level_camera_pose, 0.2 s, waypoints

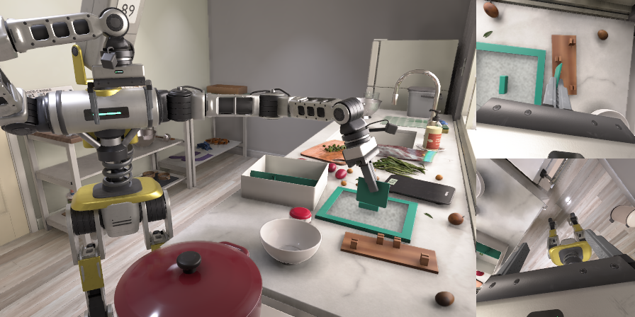R -276 161 778, 0 100 0, -93 0 -37, 110. L 352 349 782, 34 90 -26, -62 1 -79, 2. Base. Camera 504, 0 33 95, 100 0 0
R431540445500600500407500463110 L588587445534590474438501421002 B500500500

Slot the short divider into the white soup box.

L580586453528591469426500433000
